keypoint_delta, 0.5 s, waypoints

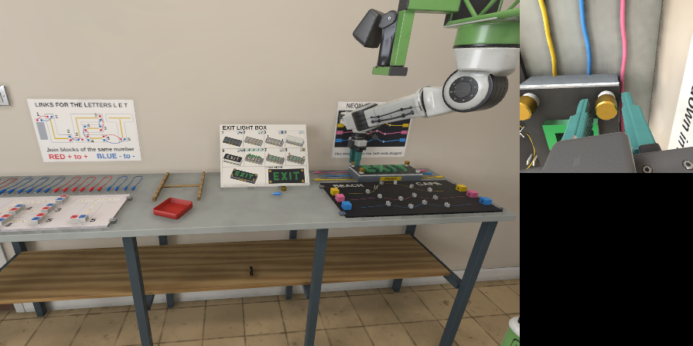R 504 464 1396, 0 100 0, -25 0 97, 36. Base. Camera 537, 1 36 93, 100 -2 0

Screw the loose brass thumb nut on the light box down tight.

R500501500491500534509500465 B500500500
